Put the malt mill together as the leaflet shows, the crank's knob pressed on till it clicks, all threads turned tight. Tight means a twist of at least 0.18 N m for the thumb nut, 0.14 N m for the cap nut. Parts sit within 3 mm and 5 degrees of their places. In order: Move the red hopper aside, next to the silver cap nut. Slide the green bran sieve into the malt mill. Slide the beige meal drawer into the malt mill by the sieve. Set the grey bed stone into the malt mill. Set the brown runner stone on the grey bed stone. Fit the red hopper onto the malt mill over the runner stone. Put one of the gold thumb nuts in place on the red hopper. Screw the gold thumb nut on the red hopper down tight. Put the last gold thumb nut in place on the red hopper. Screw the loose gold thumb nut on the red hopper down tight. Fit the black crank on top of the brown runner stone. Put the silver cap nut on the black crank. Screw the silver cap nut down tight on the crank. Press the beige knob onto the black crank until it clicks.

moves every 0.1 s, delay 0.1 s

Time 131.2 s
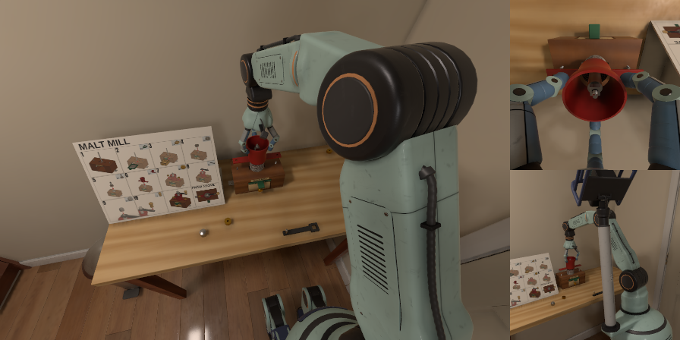C551 R505613370500600500405500532075t500454646i539522646m460523646e536526292

R499504500
R499509500499499499500
R500510500
R500510500
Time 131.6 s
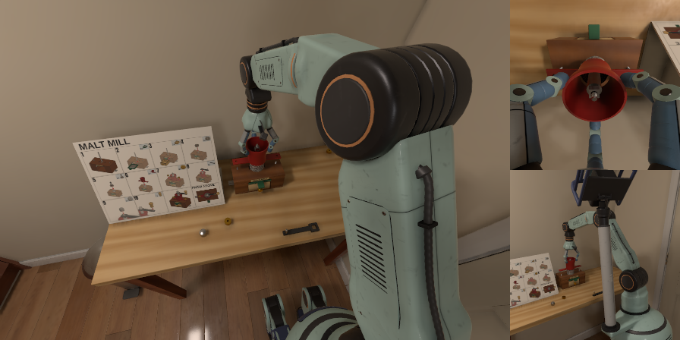C551 R505616370501600499405501531075t500454646i539522646m460523646e535528293

R500511500
R500511500i472486492m527484492
R500508500
R500506500
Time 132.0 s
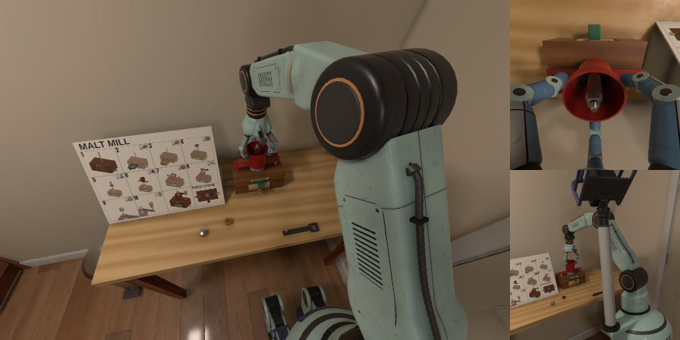C551 R505621370501600499405501531075t500454646i539523646m460523646e535529295

R500505500
R500505500
hold
hold
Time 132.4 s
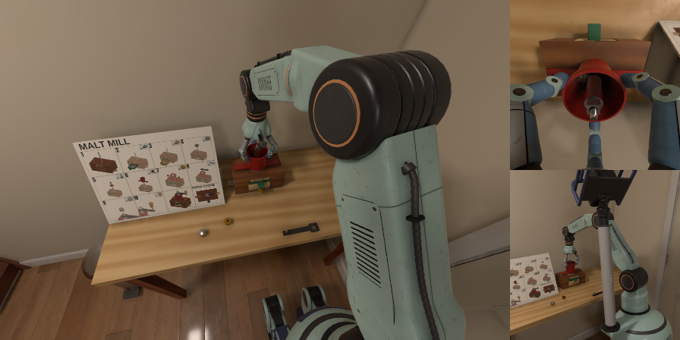C551 R505623370501600499405501531075t500454646i538523646m459523646e535529295

hold
R500502500
R500504500
R500505499
